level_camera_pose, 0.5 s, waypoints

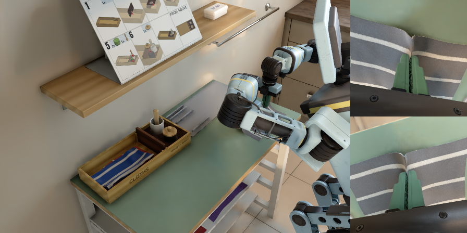R 394 1016 1403, -1 100 0, 74 1 -68, 2. L 275 1016 1274, -1 100 0, -75 -1 66, 2. Base. Camera 1052, -2 61 79, 100 4 0
R598754601499600500574501432002 L569754568499600500425499566002 B500500500

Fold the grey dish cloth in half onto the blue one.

R599746599498600501573502432002 L569746567499600501426499567003
